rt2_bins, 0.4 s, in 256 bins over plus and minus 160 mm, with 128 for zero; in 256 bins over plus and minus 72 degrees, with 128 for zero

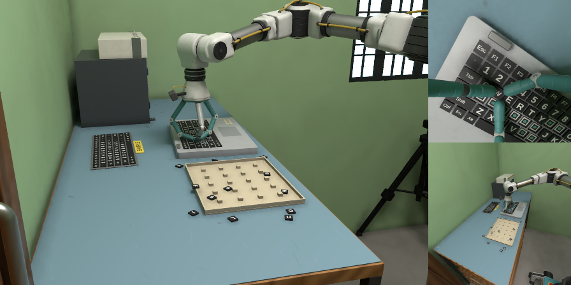R 619 -409 2, 0 0 -100, 4 -100 0, 13, tips 0 -12 167, 11 6 168, -12 7 168. Base. Camera 796 733 415, -19 -93 -33, -98 20 0

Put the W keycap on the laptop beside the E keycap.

0 128 128 128 128 128 128 225 128 125 129 132 131 129 124 130 129 128 128 128
